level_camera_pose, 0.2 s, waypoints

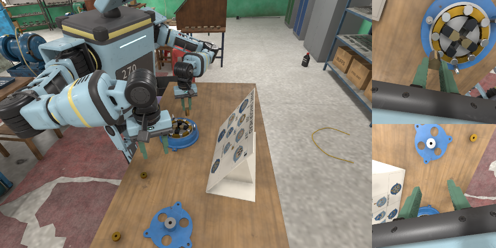R -117 431 426, 0 100 0, -96 0 -28, 50. L -33 600 903, 1 100 1, -99 1 -12, 21. Base. Camera 745, -4 62 79, 100 6 0
R471608357500600500404500472050 L492650476501600501401501488021 B500500500

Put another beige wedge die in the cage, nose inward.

R471607357500600500404500472050 L482653470501600500400501504001
